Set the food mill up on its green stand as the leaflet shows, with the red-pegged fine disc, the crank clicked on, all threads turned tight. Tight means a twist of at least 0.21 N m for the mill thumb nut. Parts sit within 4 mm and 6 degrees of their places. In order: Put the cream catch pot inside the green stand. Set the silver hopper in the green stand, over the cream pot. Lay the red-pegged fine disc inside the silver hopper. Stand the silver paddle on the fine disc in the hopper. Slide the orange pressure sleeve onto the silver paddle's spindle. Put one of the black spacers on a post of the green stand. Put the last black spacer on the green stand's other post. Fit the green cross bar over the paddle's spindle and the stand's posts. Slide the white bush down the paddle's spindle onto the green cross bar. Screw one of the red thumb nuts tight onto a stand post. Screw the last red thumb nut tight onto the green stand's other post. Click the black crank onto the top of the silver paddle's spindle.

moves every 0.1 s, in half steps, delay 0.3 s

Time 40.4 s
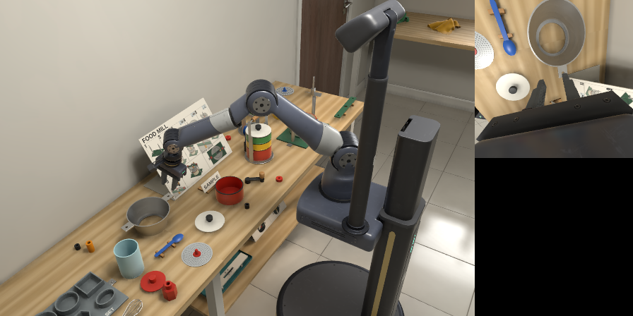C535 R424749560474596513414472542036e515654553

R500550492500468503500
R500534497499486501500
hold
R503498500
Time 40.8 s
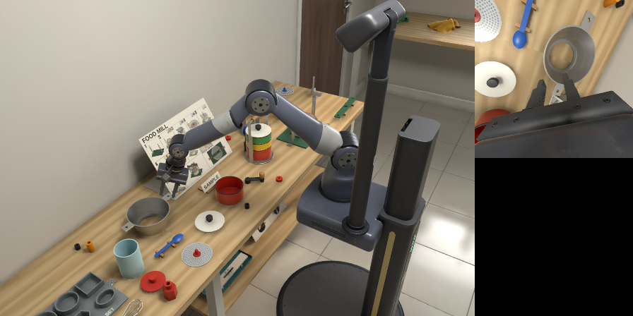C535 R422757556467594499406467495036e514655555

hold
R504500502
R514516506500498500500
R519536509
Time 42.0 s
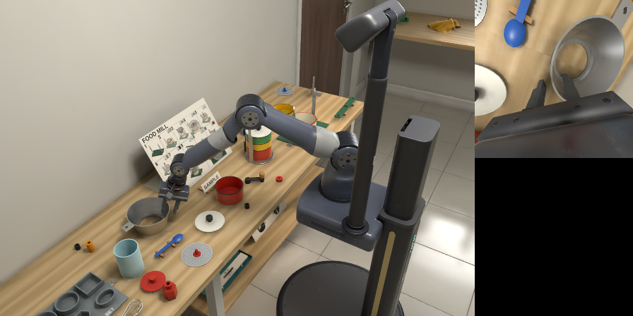C535 R419779556467594497406466491036e506668556

hold
R503498500
R503498500500500500465
hold
hold
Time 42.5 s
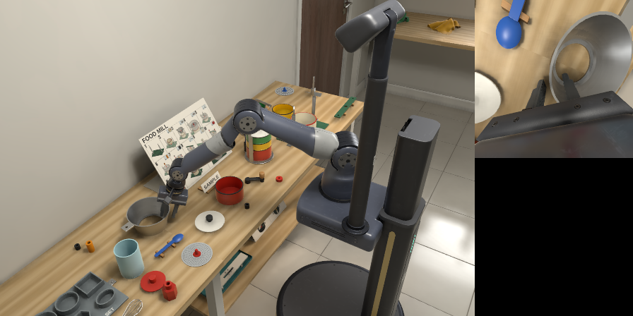C535 R418783556466594497406466491036e504672556

hold
hold
hold
hold
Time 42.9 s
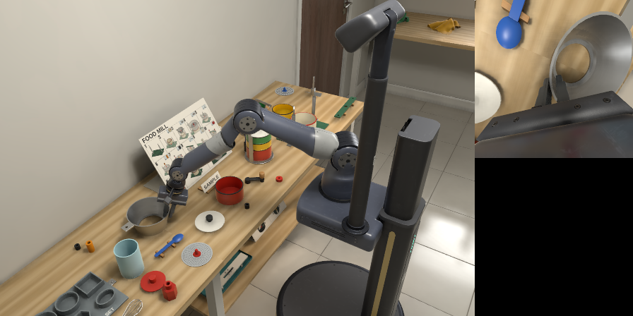C535 R418783556466594497406466491012e504672556

R503492500
R503482500
R501454501501502501500
R501420501500504503500
R503390500500506503500
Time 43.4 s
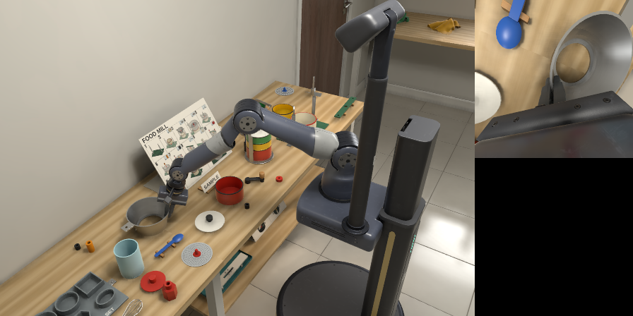C535 R418783556467594497406466492004e504672556

R501376501500510503500
R501368501500510503500
R501366501500510503500
R504368504500512503500
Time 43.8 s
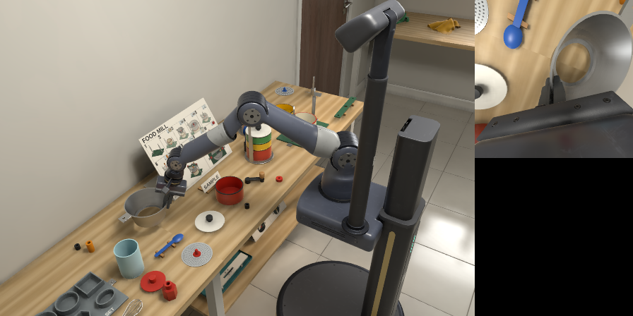C535 R418771556467594498406467493004e508663555

R511372509499516501500
R526382528499522501500
R545396548500532503500
R564420572501542501500
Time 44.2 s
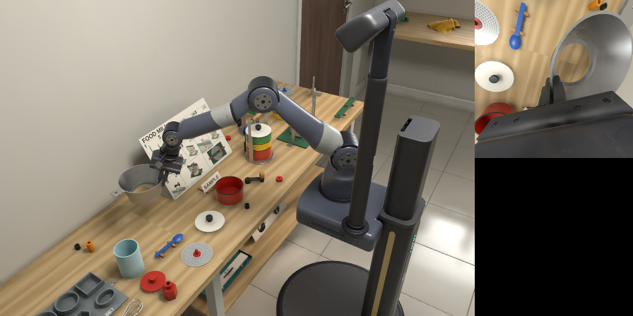C535 R418739557466594501406466502004e517651555

R580448587501546501500
R587476594501548501500
R590492597500548500500
R592500600500550500500
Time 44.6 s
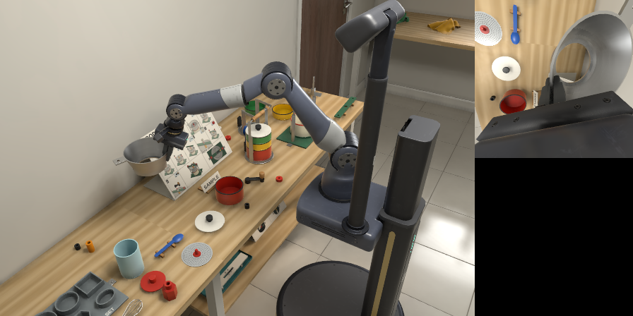C535 R427717567468594509409466525004e529640557

R591500598501548501500
R592498600501548501500
R592498600501550501500
R592500600501550501500
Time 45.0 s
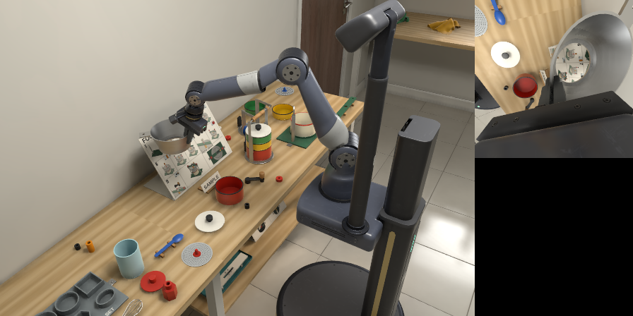C535 R446714588473594519424467556004e541631561

R591500596501548501500
R592500597501548499500
R592498597501548499500
R591500596503548500500
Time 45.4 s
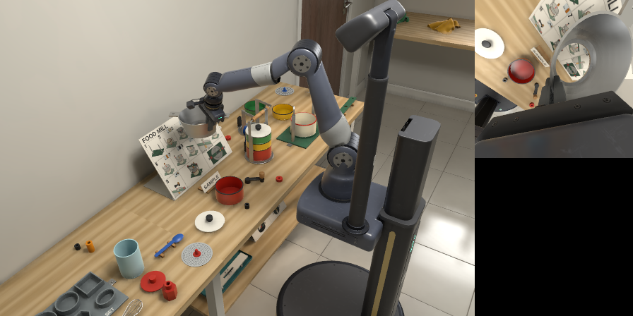C535 R463714607481594527447467578004e551627566

R593498594503550500500
R593498594503550500500
R591498596503548500500
R591500596503548500500
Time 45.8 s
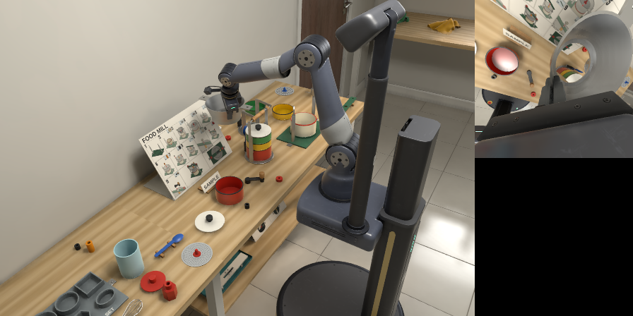C535 R485714630494594532483467593004e557626571

R591500596500550500500
R594500596500550500500
R593498594501548499500
R588498590503548497500
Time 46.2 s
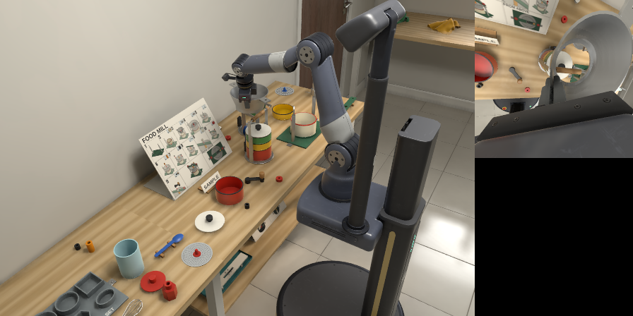C535 R505714651506594533518467593004e560626578

R590498591503548497500
R588498593503548500500
R590498591503548500500
R590498591501550499500
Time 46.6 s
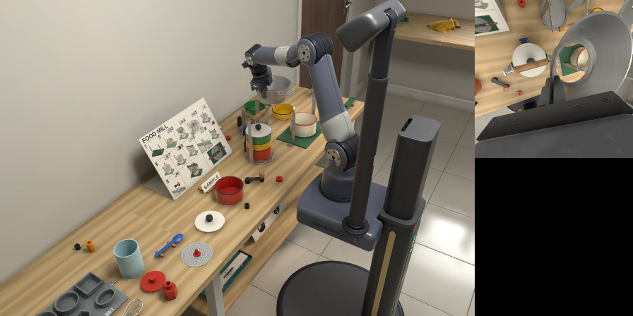C535 R525714671518595527551468579004e561630589

R587502588501548499500
R582526582501548499500
R571554571501548499500
R542586543503540497500
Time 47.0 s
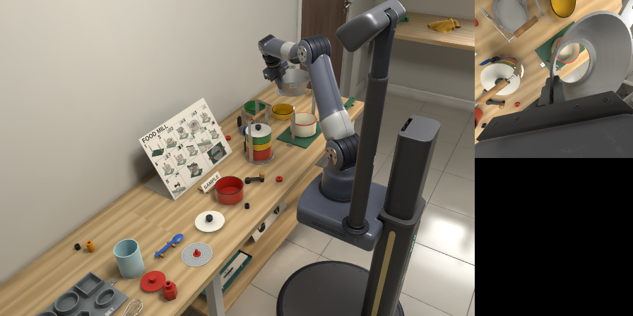C535 R544714691526595519577468555004e563639605

R516604515503528497500
R504598502501520499500
R500570497501514499500
R502536496501508499500
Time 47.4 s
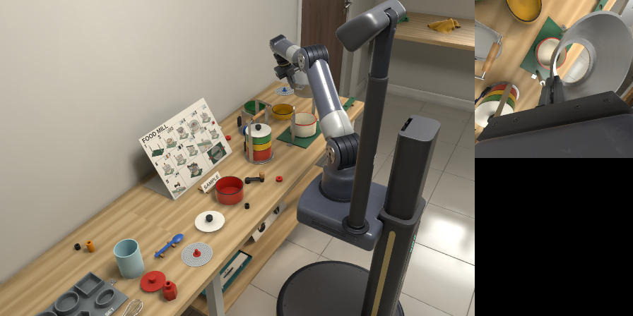C535 R559726706531595508591468525004e565653621

R500510494
hold
hold
hold
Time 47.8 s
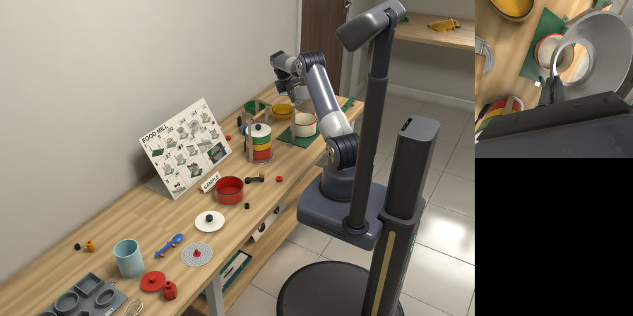C535 R560743707532595505594468514004e564660626

R501496499500500497500
R494498505
R485500516502500496500
R482504522
R485506516
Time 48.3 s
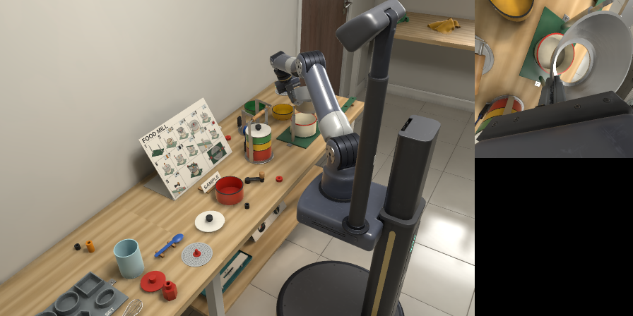C535 R560743707532595505594467513004e564660626

R491510508
R497510503
R500510500
R503510497
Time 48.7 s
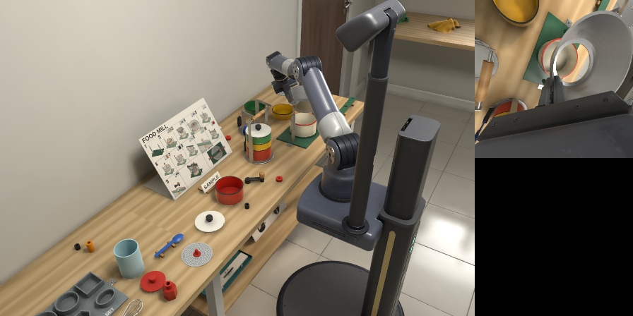C535 R556745711533594505593466513004e562666629

R503510497
R501508499
R500506497
hold
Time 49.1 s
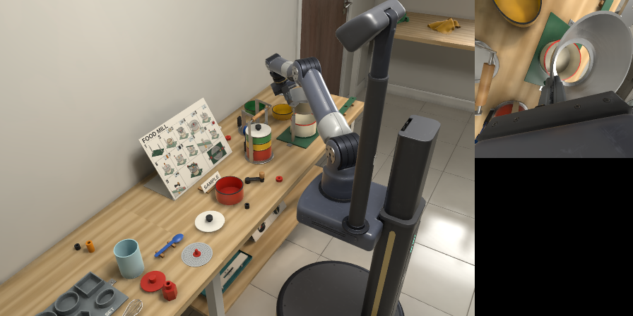C535 R556748711533594506593466513004e561668630

hold
hold
hold
hold
